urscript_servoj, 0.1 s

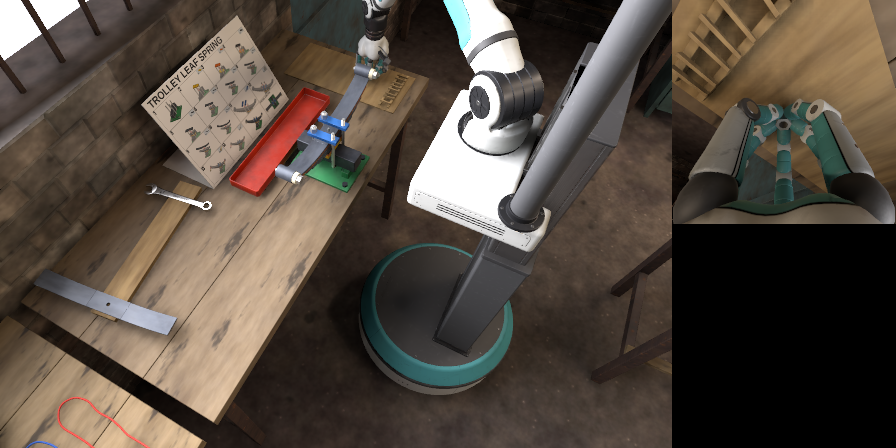R joints 40 59 83 0 37 -36, 518 -388 872, 0 0 -100, 100 -7 0, 14, tips 0 -15 146, 14 -5 145, 8 11 146, -9 12 145, -15 -5 145. Torso joints 810. Base. Camera 30 793 1923, 25 -47 -85, -88 -47 0
servoj([0.7023, 1.0377, 1.4540, -0.0055, 0.6506, -0.6266])
rq_move(233)
set_thumb([0.000, -0.015, 0.146])
set_index([0.014, -0.005, 0.145])
set_middle([0.008, 0.011, 0.146])
set_ring([-0.009, 0.012, 0.145])
set_little([-0.015, -0.005, 0.145])
set_torso([0.810])
set_base([0.000, 0.000, 0.0000])

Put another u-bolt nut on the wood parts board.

servoj([0.7011, 1.0395, 1.4506, -0.0055, 0.6535, -0.6167])
rq_move(254)
set_thumb([0.000, -0.016, 0.146])
set_index([0.013, -0.005, 0.145])
set_middle([0.008, 0.010, 0.146])
set_ring([-0.009, 0.011, 0.145])
set_little([-0.014, -0.005, 0.145])
set_base([0.000, 0.000, 0.0004])
